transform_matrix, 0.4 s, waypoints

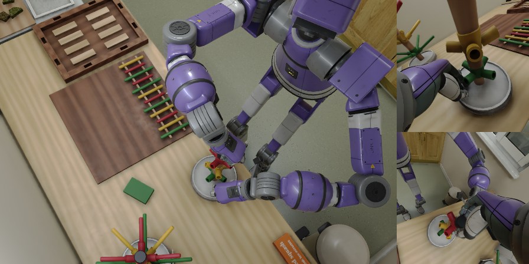R 460 64 264, 5 -18 -98, -42 89 -19, 37, tips 15 21 124, 24 73 125, 6 73 125, -10 40 66. L 476 113 42, -17 -20 -97, -85 52 4, 6, tips 15 -36 124, 24 -58 125, 6 -58 125, -10 -41 66. Base. Camera 817 237 1266, -32 -25 -92, -72 69 6
right matrix: -0.905 -0.423 0.052 0.460 -0.425 0.887 -0.184 0.064 0.032 -0.189 -0.982 0.264; gripper: 0.037; thumb: 0.015 0.021 0.124; index: 0.024 0.073 0.125; middle: 0.006 0.073 0.125; ring: -0.010 0.040 0.066
left matrix: -0.493 -0.854 -0.166 0.476 -0.832 0.519 -0.196 0.113 0.253 0.042 -0.966 0.042; gripper: 0.006; thumb: 0.015 -0.036 0.124; index: 0.024 -0.058 0.125; middle: 0.006 -0.058 0.125; ring: -0.010 -0.041 0.066
base: 0.000 0.000 0.000

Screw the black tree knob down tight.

right matrix: -0.917 -0.398 0.043 0.461 -0.398 0.897 -0.192 0.064 0.038 -0.193 -0.980 0.264; gripper: 0.029; thumb: 0.015 0.025 0.124; index: 0.024 0.069 0.125; middle: 0.006 0.068 0.125; ring: -0.010 0.040 0.065
left matrix: -0.487 -0.853 -0.188 0.472 -0.834 0.518 -0.189 0.115 0.259 0.065 -0.964 0.030; gripper: 0.013; thumb: 0.015 -0.035 0.124; middle: 0.007 -0.070 0.131
